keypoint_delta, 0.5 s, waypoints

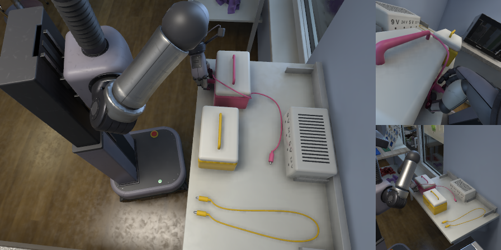R 49 720 493, 39 92 -6, -16 1 -99, 17, tips 14 18 90, 14 59 91, 5 37 62, -8 34 55. Base. Camera 746, -4 91 42, 100 4 0

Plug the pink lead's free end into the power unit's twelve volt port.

R474413438504492527494507541t500502500i500500500m500499499r500500500
